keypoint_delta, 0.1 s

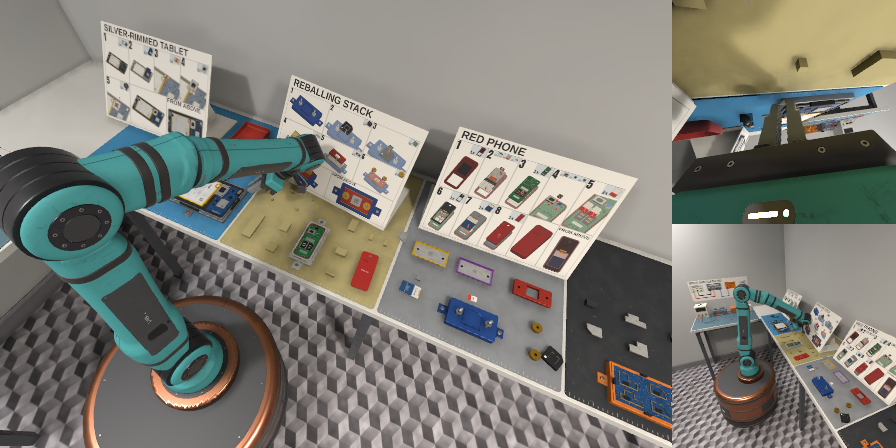R -210 755 647, -74 67 1, -2 0 -100, 9. Camera 780, 5 82 57, 100 -6 0

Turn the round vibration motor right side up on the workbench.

R500473494519518495519518504
